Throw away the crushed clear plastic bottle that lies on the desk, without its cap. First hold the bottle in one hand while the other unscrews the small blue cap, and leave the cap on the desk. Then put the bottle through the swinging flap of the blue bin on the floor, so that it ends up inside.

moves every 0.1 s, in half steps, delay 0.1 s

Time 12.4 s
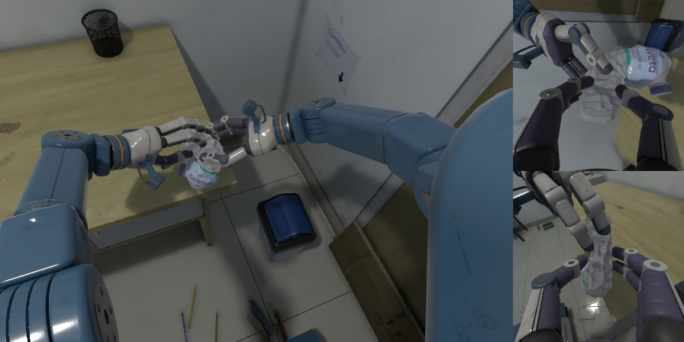C557 R492643356409542497502510599034t500475646i512525647m488526647e573571293 L485639354573547551454588485039t500533645i512486647m488468647e472574254

Rt500512496i500491497m500489497
hold
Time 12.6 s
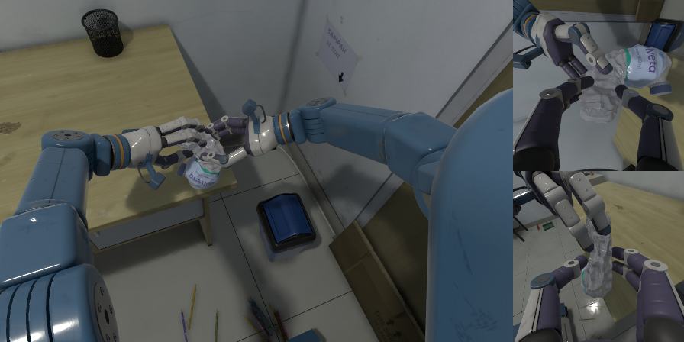C557 R492643356409542497502510599032t500476645i512525647m488525647e573571293 L485639354573547551454588485039t500533645i512486647m488468647e472574254

hold
L501498496t500496499i500501500m500505499
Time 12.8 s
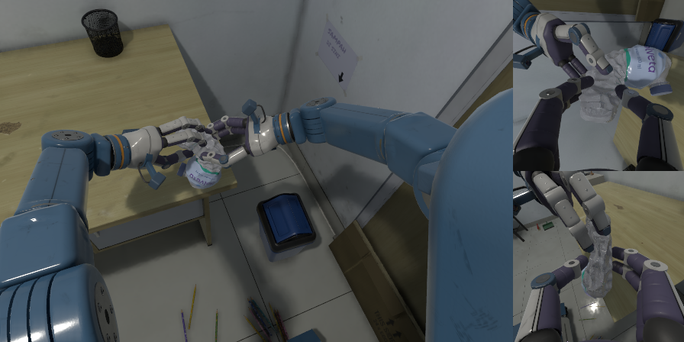C557 R492643356409542497502510599031t500477645i512525647m488525647e573571293 L485639354573547551454588485039t500533645i512486647m488468647e472574254

L498496494t500501500i500501500m500501500
L496494493t500503500i500498500m500498500
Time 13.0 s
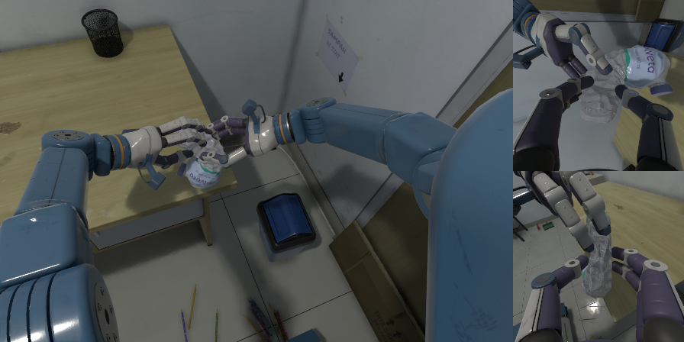C557 R492643356409542497502510599030t500477645i512524646m488524646e573571293 L485639354573547551454588485039t500533645i512485647m488468647e472574254

L491490490t500504500i500496500m500496500
L483486484t500510500i500483499m500489500
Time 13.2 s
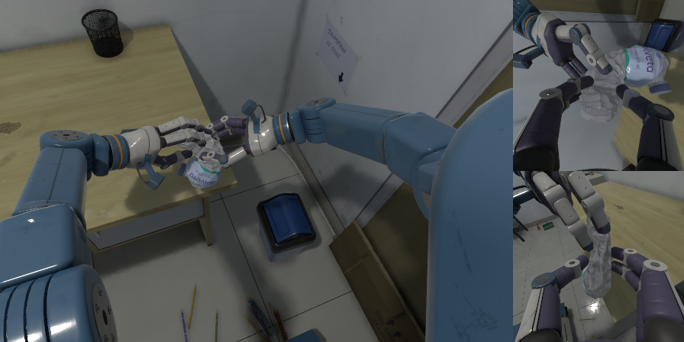C557 R492643356409542497502510600030t500477645i512524646m488524646e573571293 L484638354573547551454588485042t500535646i512485647m488467647e472574253

L474480478t500517499i500470499m500482499
L464474474502502501500t500511500i500474500m500488500
